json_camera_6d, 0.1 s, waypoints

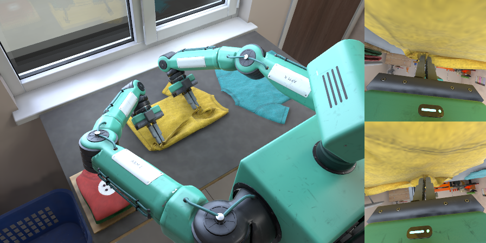R 53 -66 1219, 51 85 9, 75 -50 44, 4. L -83 69 1105, 49 87 -2, 81 -45 38, 3. Base. Camera 921, 2 -64 -77
{"right": {"position": [0.053, -0.066, 1.219], "rotation": [-0.420, 0.154, 0.894, 0.749, -0.498, 0.437], "gripper": 0.004}, "left": {"position": [-0.083, 0.069, 1.105], "rotation": [-0.323, 0.208, 0.923, 0.809, -0.446, 0.383], "gripper": 0.003}, "base": [0.000, 0.000, 0.000]}

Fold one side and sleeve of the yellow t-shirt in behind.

{"right": {"position": [0.054, -0.065, 1.218], "rotation": [-0.414, 0.158, 0.897, 0.752, -0.496, 0.434], "gripper": 0.006}, "left": {"position": [-0.083, 0.069, 1.104], "rotation": [-0.326, 0.203, 0.923, 0.809, -0.446, 0.383], "gripper": 0.000}, "base": [0.000, 0.000, 0.000]}
